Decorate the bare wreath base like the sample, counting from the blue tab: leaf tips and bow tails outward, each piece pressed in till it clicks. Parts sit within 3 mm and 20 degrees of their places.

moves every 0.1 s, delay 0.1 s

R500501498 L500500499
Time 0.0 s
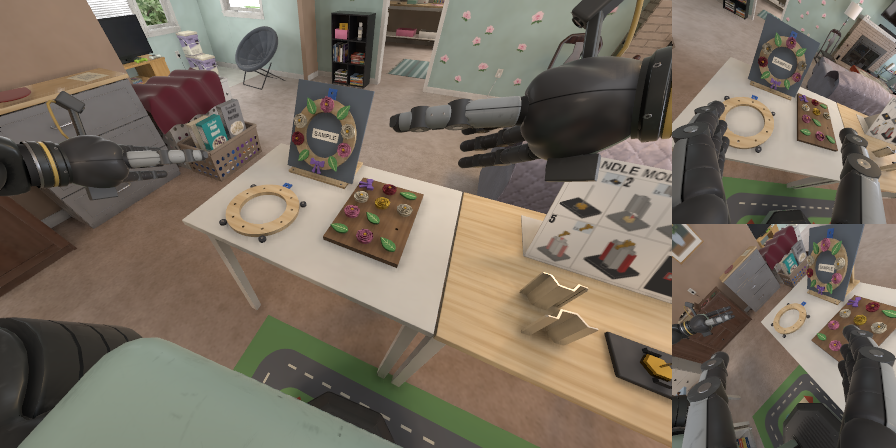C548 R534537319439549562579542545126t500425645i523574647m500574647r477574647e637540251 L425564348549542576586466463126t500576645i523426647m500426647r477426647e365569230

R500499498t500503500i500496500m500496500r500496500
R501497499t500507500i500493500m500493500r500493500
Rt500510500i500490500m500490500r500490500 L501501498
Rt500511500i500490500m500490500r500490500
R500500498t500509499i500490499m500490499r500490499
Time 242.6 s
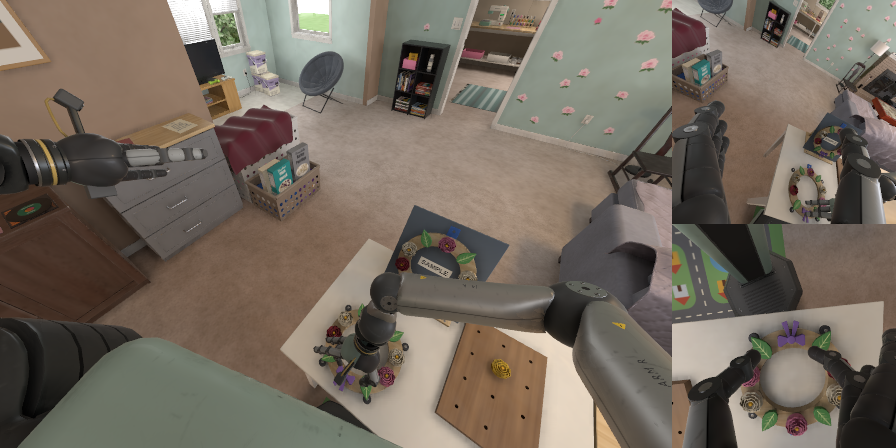C548 R513681284482597482420496560058t500462645i523602629m500538647r477595635e596592286 L425563348549542576586466463126t500576645i523426647m500426647r477426647e366568230

R528495458e528494485
R519500470
R510501483
R504501493
hold
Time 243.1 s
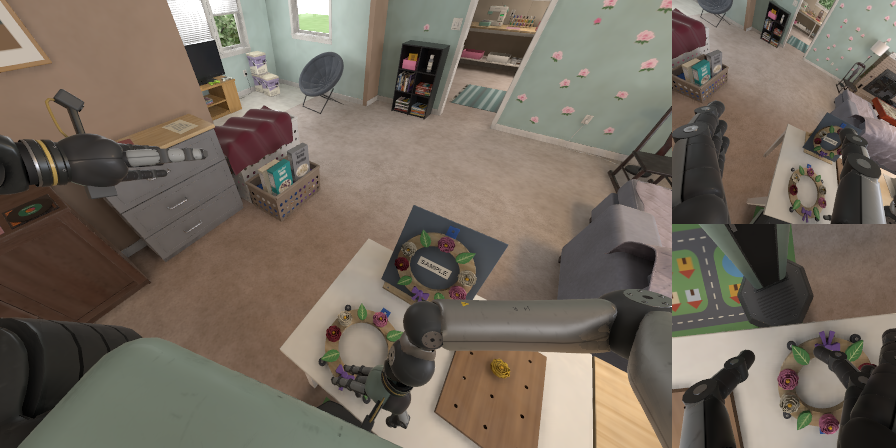C548 R524677267481597482420496560068t500456645i523602629m500542647r477595635e608588280 L425563348549542576586466463126t500576645i523426647m500426647r477426647e365569231

hold
hold
hold
hold
hold
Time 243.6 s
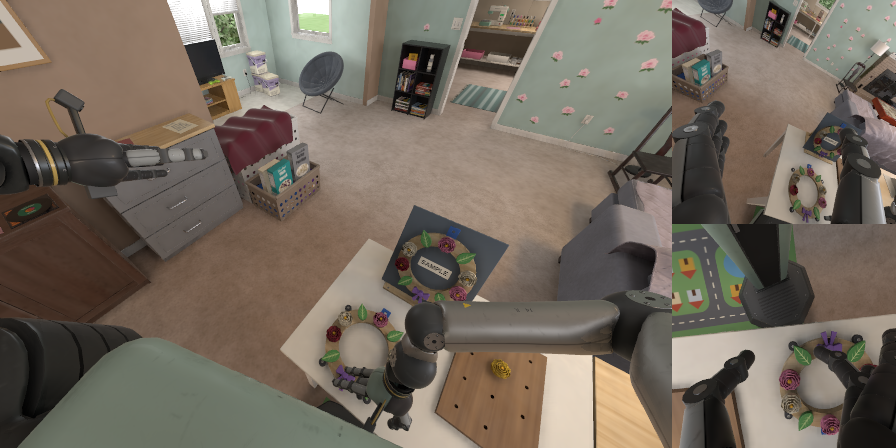C548 R525677266482596481420496560068t500456645i523602629m500542647r477595635e608588280 L425563348549542576586466463126t500576645i523426647m500426647r477426647e365569230

hold
hold
hold
hold
hold
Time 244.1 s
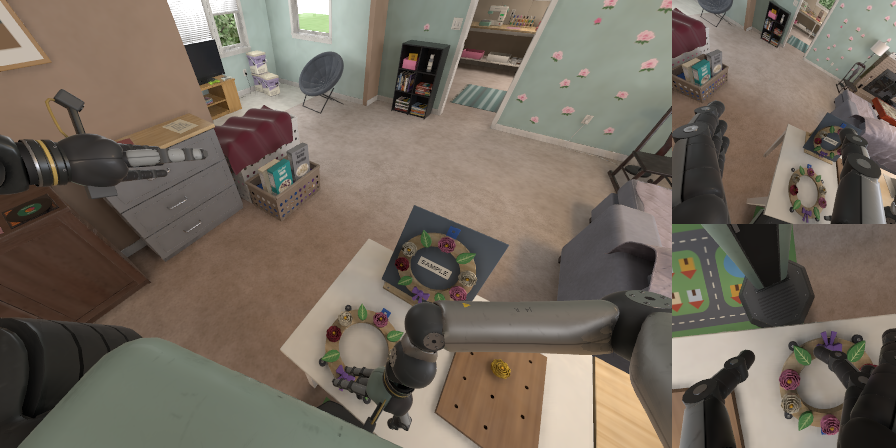C548 R525677266482596481420496560068t500456645i523602629m500542647r477595635e608588280 L425563348549542576586466463126t500576645i523426647m500426647r477426647e365569230

hold
hold
hold
hold
hold
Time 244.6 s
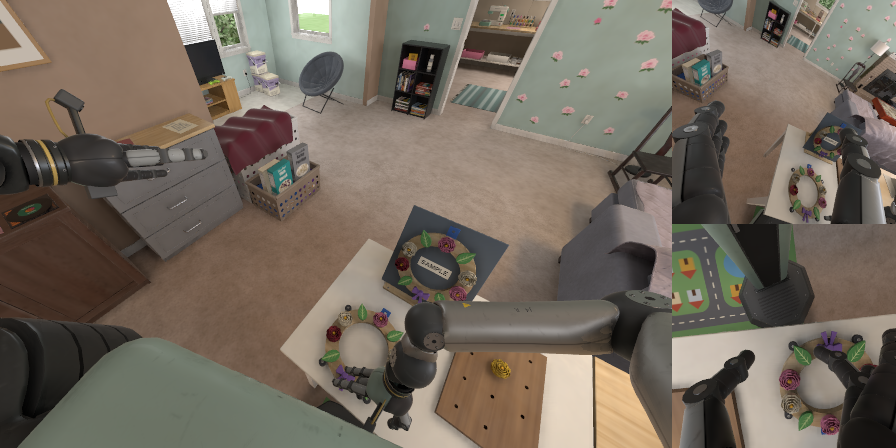C548 R525677266482596481420496560068t500456645i523602629m500542647r477595635e608588280 L425563348549542576586466463126t500576645i523426647m500426647r477426647e365569230

done
